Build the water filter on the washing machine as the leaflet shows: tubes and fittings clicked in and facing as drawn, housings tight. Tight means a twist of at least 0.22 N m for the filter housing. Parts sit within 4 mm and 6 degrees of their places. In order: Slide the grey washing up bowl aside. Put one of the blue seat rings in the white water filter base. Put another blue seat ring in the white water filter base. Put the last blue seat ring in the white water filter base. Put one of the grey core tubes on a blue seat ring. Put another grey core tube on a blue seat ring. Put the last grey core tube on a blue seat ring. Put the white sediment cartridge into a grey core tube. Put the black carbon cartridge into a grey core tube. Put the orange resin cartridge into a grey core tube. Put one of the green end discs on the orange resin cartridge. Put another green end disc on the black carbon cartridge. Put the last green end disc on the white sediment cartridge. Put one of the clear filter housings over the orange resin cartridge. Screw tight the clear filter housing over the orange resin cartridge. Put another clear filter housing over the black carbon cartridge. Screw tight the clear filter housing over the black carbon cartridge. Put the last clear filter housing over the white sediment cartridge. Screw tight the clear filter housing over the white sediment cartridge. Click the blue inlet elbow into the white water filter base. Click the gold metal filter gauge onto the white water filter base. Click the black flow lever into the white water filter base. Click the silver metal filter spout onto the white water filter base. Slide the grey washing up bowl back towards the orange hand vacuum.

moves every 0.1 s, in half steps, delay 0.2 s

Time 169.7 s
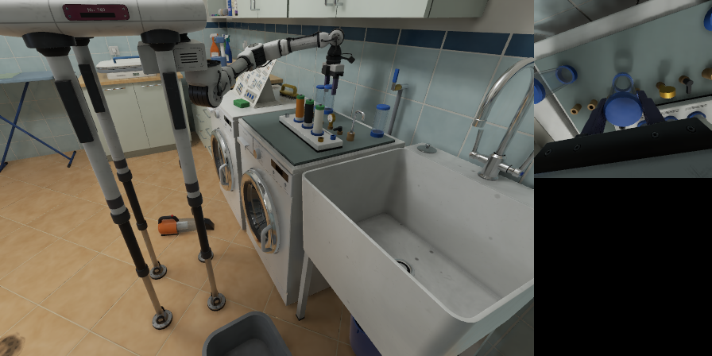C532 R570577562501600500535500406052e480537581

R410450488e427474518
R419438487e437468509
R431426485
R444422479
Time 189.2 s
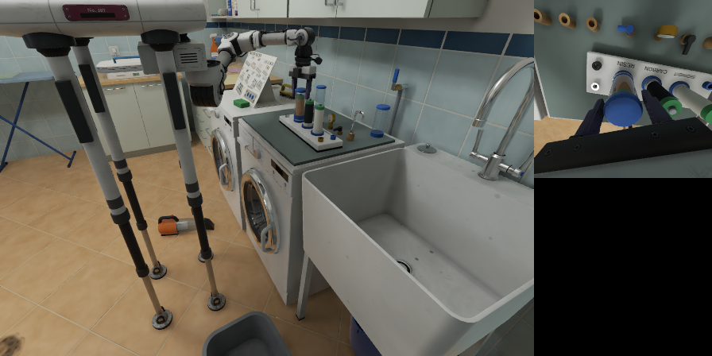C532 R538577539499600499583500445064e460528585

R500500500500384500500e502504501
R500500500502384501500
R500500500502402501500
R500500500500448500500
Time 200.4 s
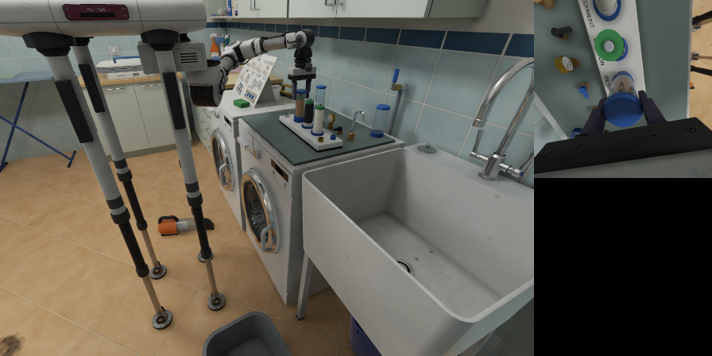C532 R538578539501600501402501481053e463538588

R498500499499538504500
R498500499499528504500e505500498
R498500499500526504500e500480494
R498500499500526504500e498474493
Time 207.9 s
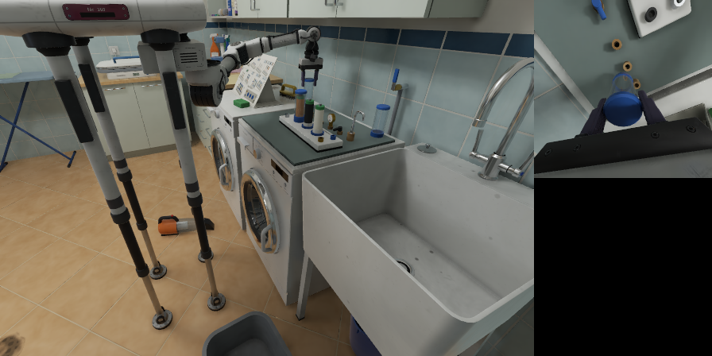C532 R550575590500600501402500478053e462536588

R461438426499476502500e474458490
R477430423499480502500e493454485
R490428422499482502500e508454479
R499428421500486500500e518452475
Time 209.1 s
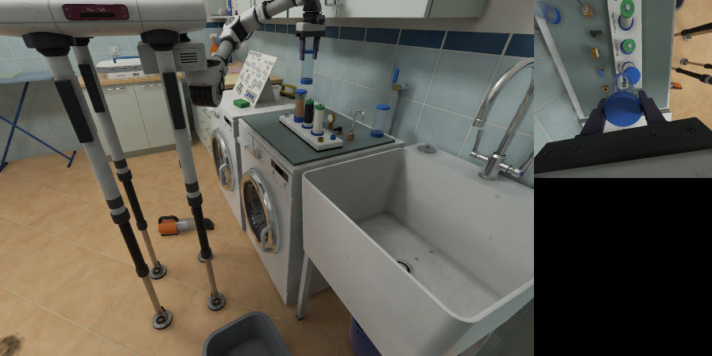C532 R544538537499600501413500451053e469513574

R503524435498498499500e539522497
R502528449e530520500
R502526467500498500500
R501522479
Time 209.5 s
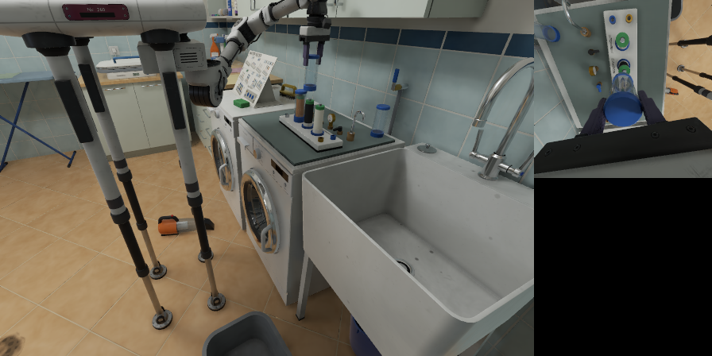C532 R545543522499600501414499450053e477515572

hold
R501504498
hold
hold
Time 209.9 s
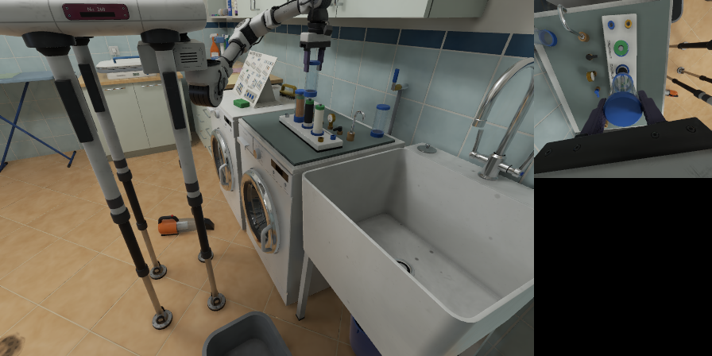C532 R545546519499600501414499449053e478516572

hold
R499500502498500499500
R497504501497500497500
R497508501
R497510501498500499500
R499510502
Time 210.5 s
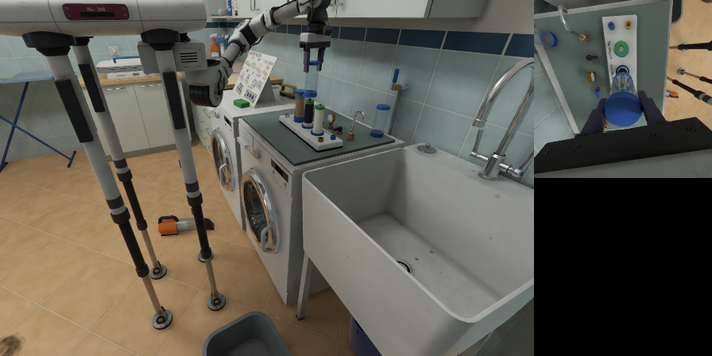C532 R545547519500600499414500449053e477517573

R499510502
R500510500
R500510500
R500510500
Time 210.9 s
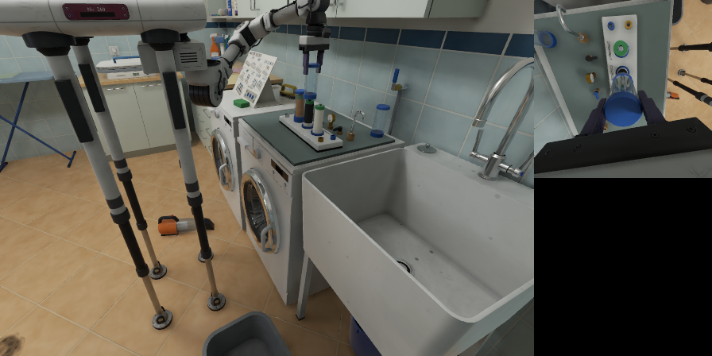C532 R545549519500600499414500449053e477518574

R500510500
R500510500
R500510500
R500508500
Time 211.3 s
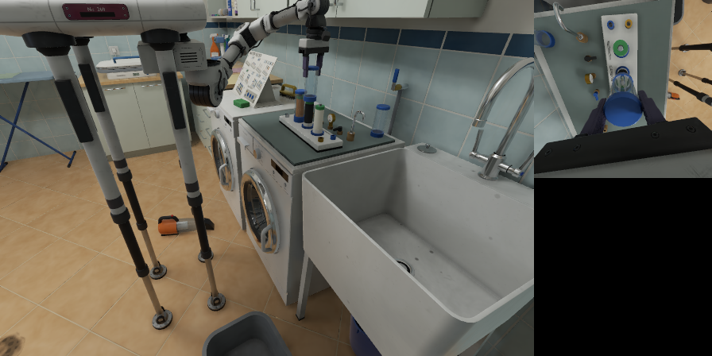C532 R545551519500600499414500449053e477520575

hold
hold
hold
R498518499
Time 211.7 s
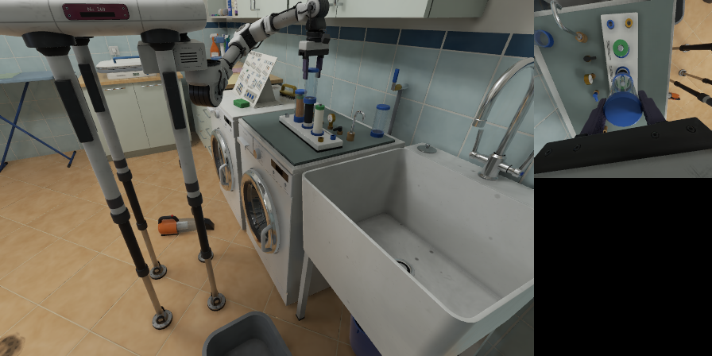C532 R545553519500600499414500449053e477520575

R498538499e495512509
R500556500e496518511
R500562500e500524513
R500560500e500526513
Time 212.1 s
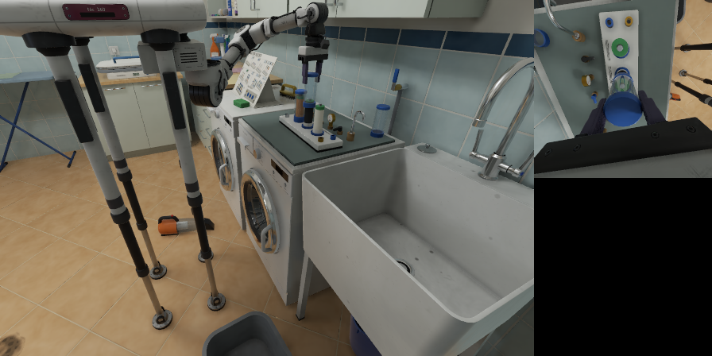C532 R545560519500600499414500449053e477523577

R500550500e500522511
R500538500e502516507
R500526500
hold
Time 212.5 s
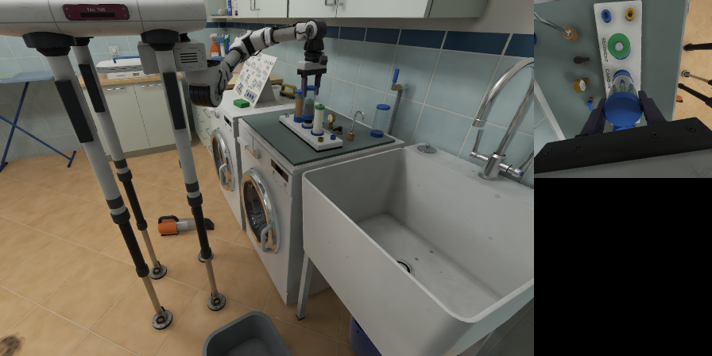C532 R545572519500600499414500449053e477527579

R500502500
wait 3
R502500501
R504502501
R502506501
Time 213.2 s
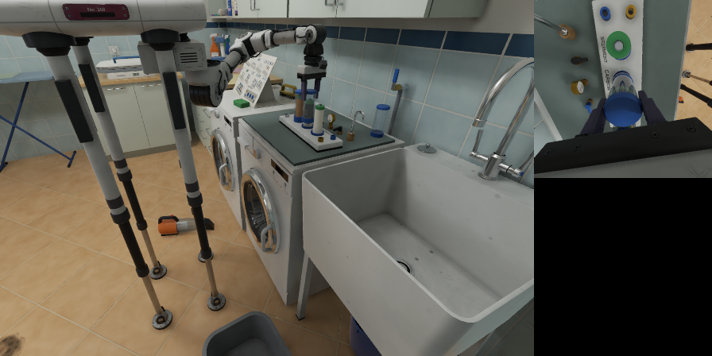C532 R545573519500600499414500449053e477528579

R500508500
R500508500
R500508500
R500500500
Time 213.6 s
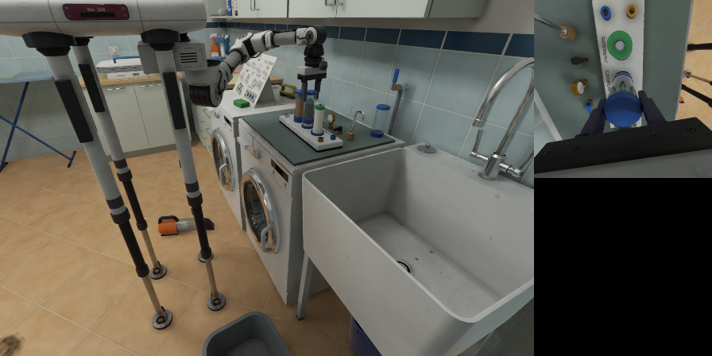C532 R545575519500600499414500449053e478529579

hold
hold
hold
hold
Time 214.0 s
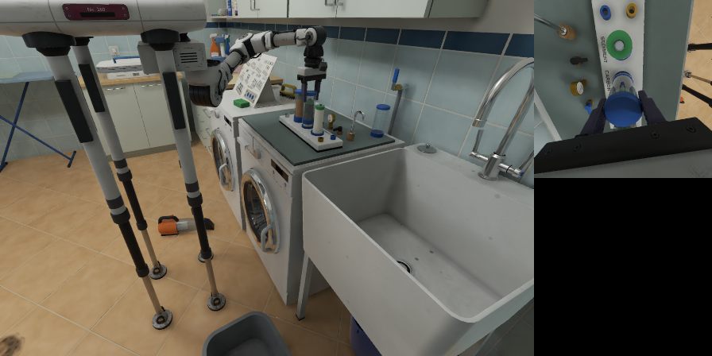C532 R545575519500600499414500449053e478529579

hold
R501500503500522500500
R501500503500546500500
R501500503500572500500e511528506
R502500501498594499500
R502500501498604499500e511528504
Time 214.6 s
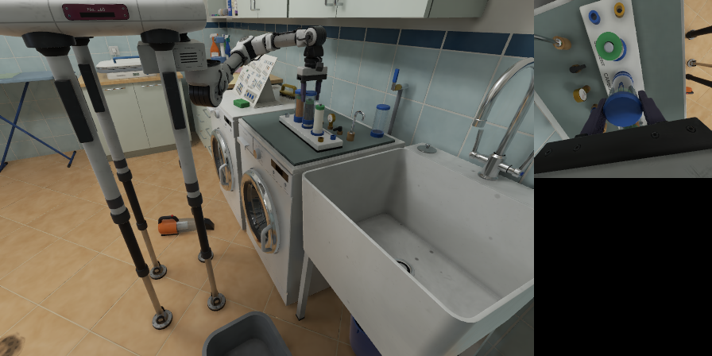C532 R545575519500600499402500479053e479533580

R501500503500604500500e500500500
R501500503501604498500e502506501
R501500503501606498500e497500501
R501500503498606499500e500502500
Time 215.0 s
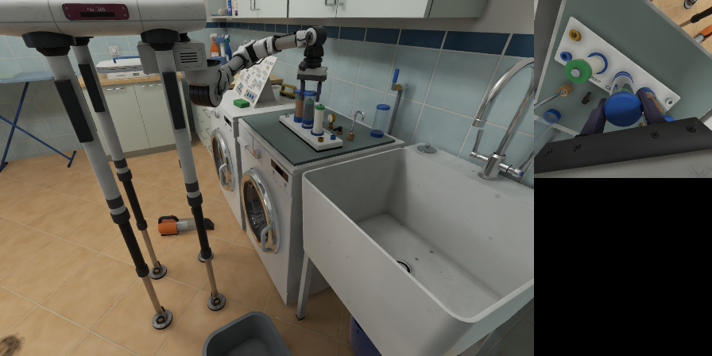C532 R545575519500600499416500554053e481537581

R502500501498604499500e497498501
R502500501498604499500e497498501
R502500501499604497500e499508504
R502500501498604499500e497500501
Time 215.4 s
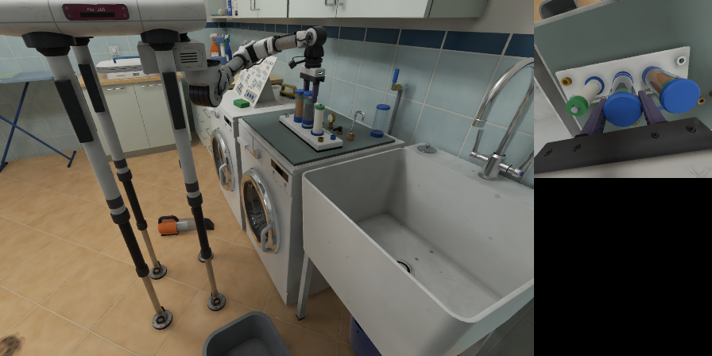C532 R545575519500600500479500598053e481536580

R502500501498598499500e499506502
R502500501498562499500
hold
hold
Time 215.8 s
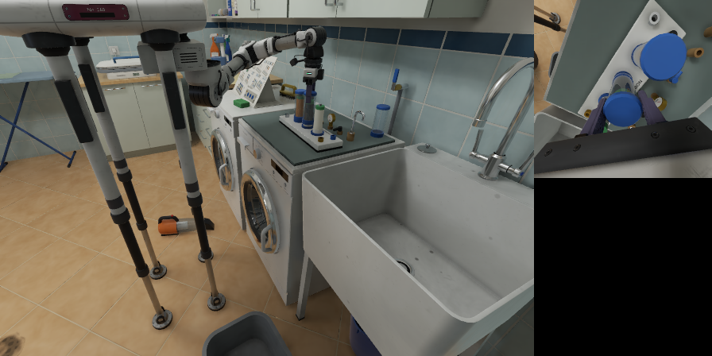C532 R545575519500600500543500590053e481538581

R502500501498500499500
hold
R502500501498500499511
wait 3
R500500500
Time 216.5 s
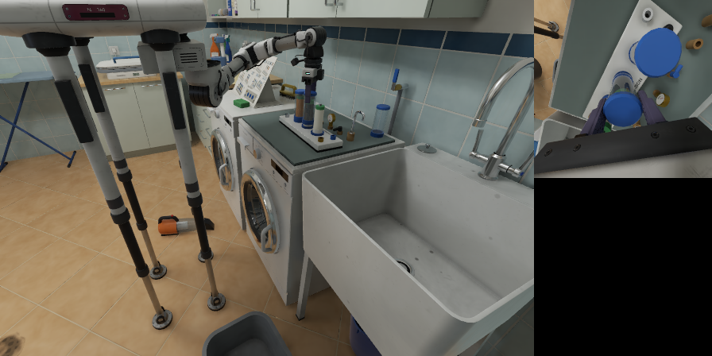C532 R545575519500600500544500590054e481538581

hold
R498500499500494500500
R500500500500474500500
R500500500500450500500e492482499
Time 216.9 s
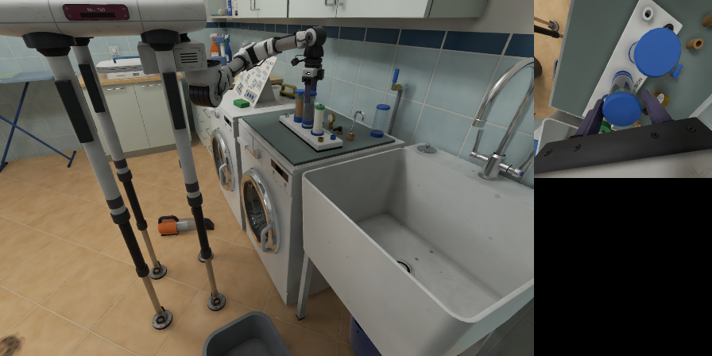C532 R545575519500600499544500590064e481538581

R498500499500420500500e487466495
R498500499500396500500e481456493
R500500500500386500500
R500500500500384500500
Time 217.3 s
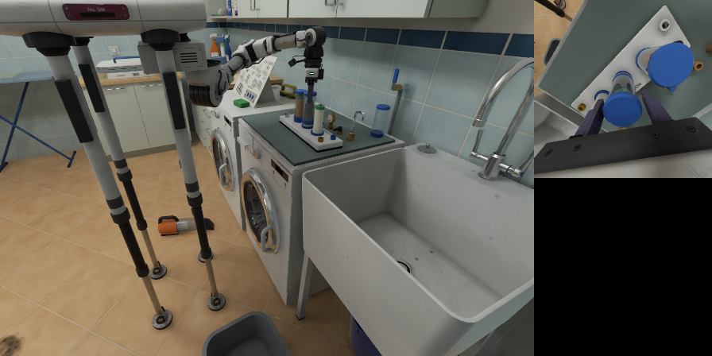C532 R545575519501600499498501600064e478532580

R500500500500384500500e492484497
R500500500501384498500e502504501
R500500500501382498500
R500500500500382500500e503500499
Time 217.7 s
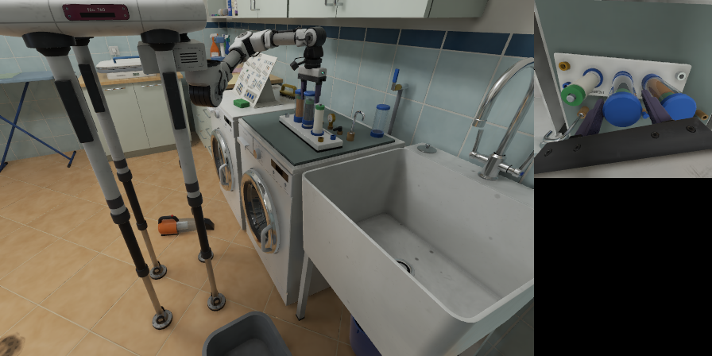C532 R545575519501600500422501562064e477528579

R500498500500384500500e503498499
R500500500500384500500e504504500
R500500500500384500500
R500500500500384500500e501498498
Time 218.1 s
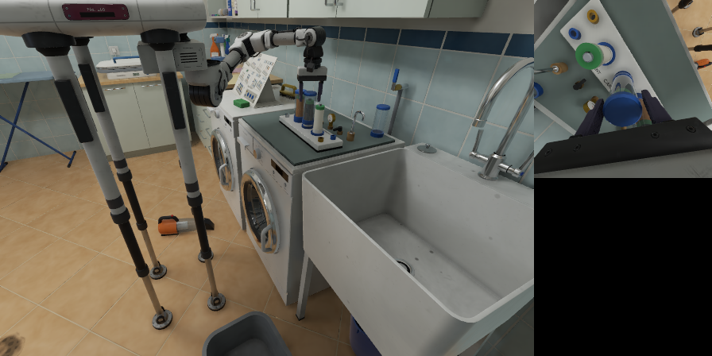C532 R545575519501600500402501479064e477528579

R500500500502384501500e504504501
R500500500500384500500e504504500
R500500500500382500500e502504501
R498500499500382500500e498498499
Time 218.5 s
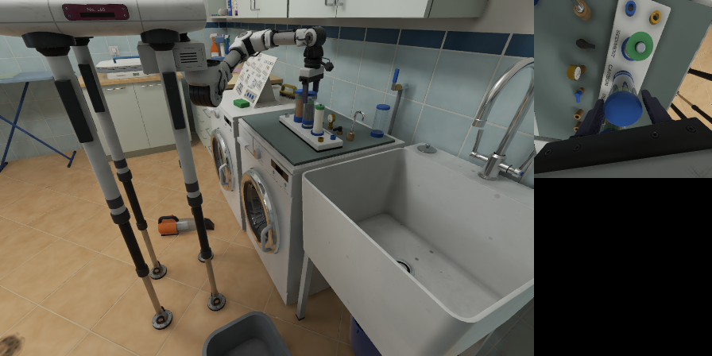C532 R545575519500600501453501411064e477527579

R500500500500384500500e500500500
R499500502500384500500e498496499
R500500500500384500500e501506503
R500500500502384501500
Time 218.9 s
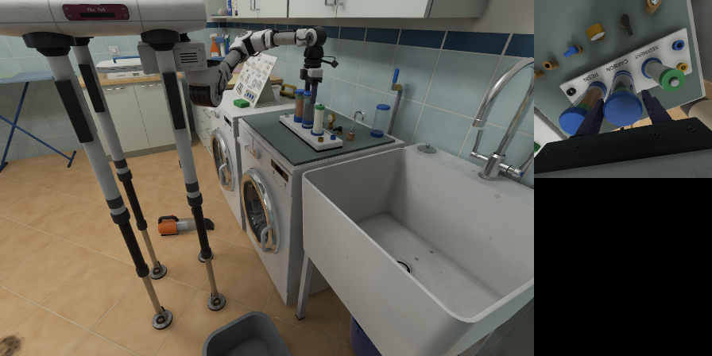C532 R545575519500600500539500408064e477527579

R500500500500382500500e500500500
R500500500501382498500e499504502
R500502500501384498500e499506502
R500500500500392500500
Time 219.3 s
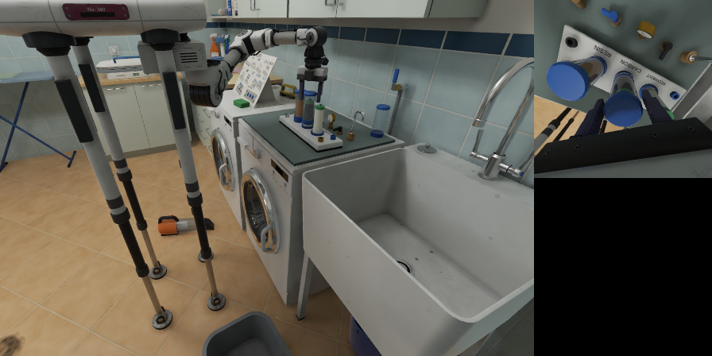C532 R545575519499600499596500472064e477527579

R500498500500432500500
R500498500500476500500
hold
hold
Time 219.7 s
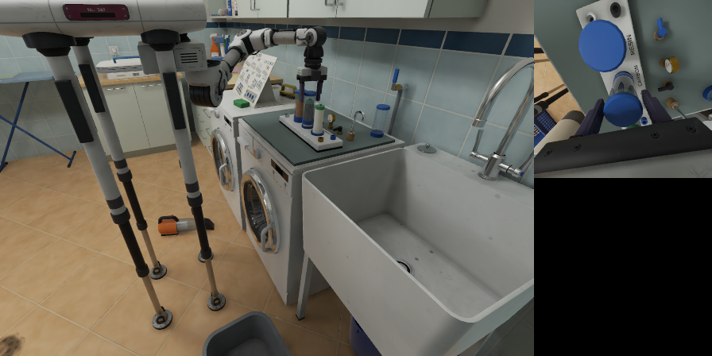C532 R545575519500600500594500534064e476525578

R500500500500500500460
R500500500500500500460
R500500500500500500460
hold
R500500500500500500460
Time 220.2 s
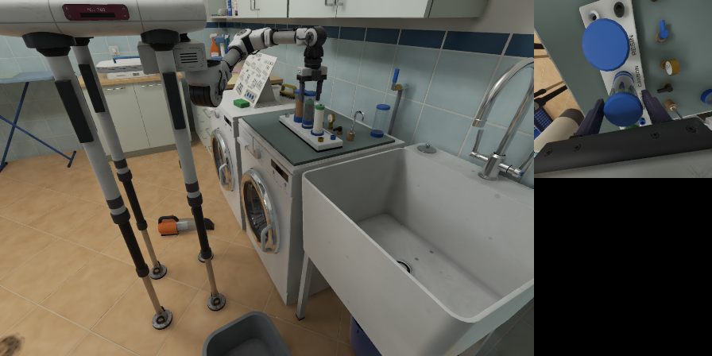C532 R545575519500600499594500534057e476525578

R500500500500502500490
R500500500500514500490
R500500500500534500490
R500500500500560500500
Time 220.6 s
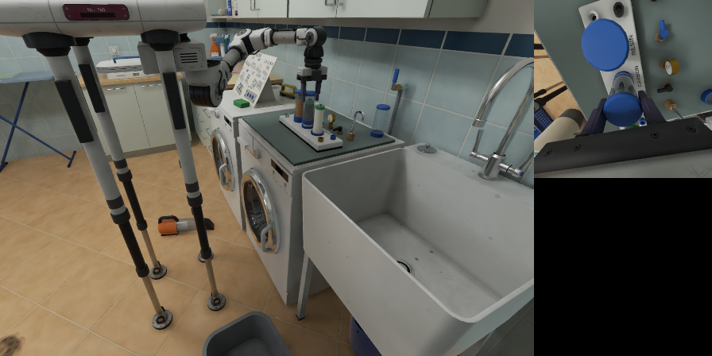C532 R545575519500600499595500531052e476526578

R500502500500586500500e514534509
R500502500498602499500
R498502499498608499500
R498502499498608499500e509526503
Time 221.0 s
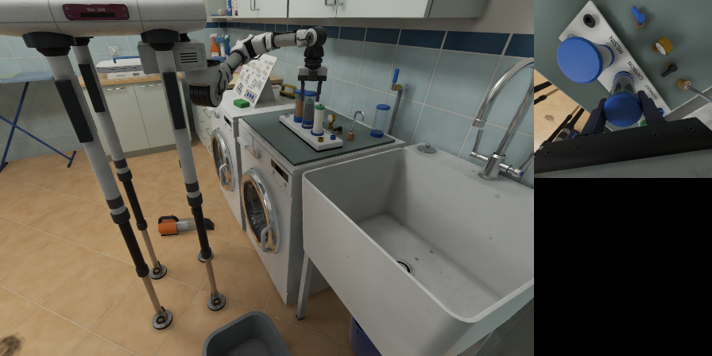C532 R545575519500600500596500472052e479533580

R498502499500608500500e500500500
R498502499500608500500e502506501
R498502499497608501500e498498499
R498502499497608501500e497500501
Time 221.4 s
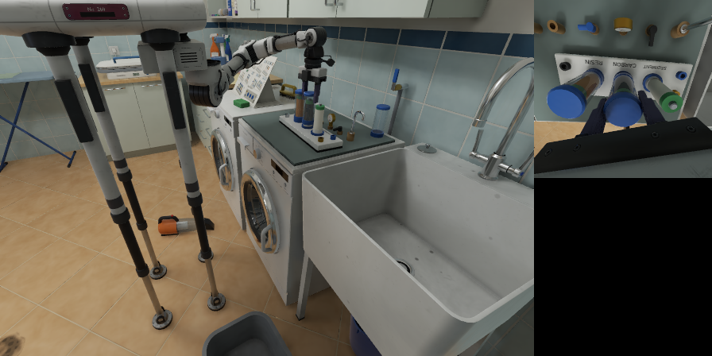C532 R545576519500600500545500411052e481537581

R498502499498606499500e496494500
R498502499498606499500e499506502
R498502499498608499500e497502501
R497502501497608501500e499504502
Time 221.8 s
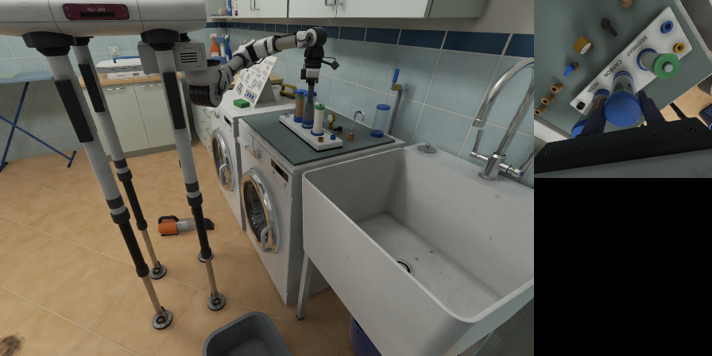C532 R545576519500600500466500406052e481536580

R497502501497608501500e499506502
R497502501497608501500e497502501
R497502501497608501500e497500501
R497502501499608502500e497498501
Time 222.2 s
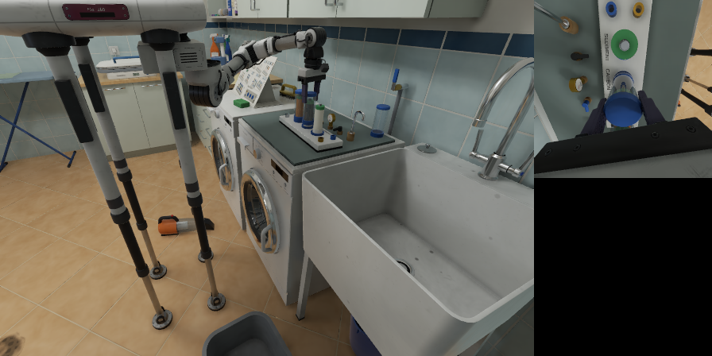C532 R545576519501600501408501460052e481536580

R497502501499608504500e504510501
R499502502499606504500e500500500
R499502502499606504500e502504501
R499502502499608504500e500500500
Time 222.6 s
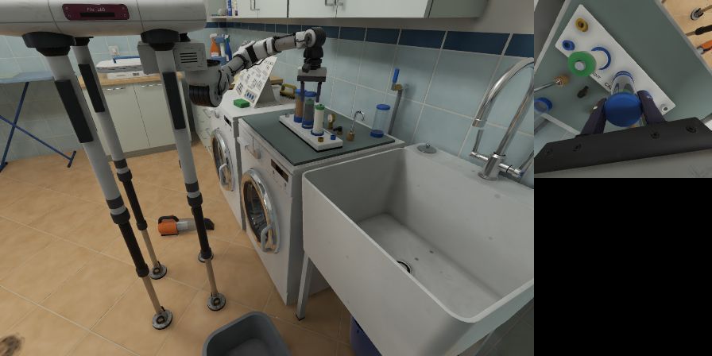C532 R545576519501600500408501539052e480536581

R499502502499608502500e503502499
R499502502501608503500e499490497
R499502502501608503500e503498499
R499502502502608501500e511518500
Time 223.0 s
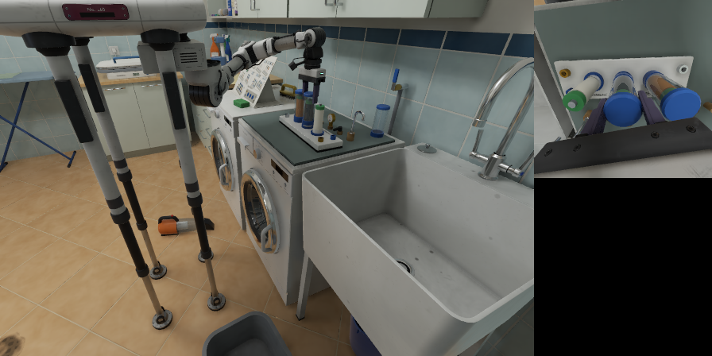C532 R545576519501600499466501594052e480536581

R499502502502608501500e511516498
R500502500502582501500e499490497
R500502500502540501500
hold
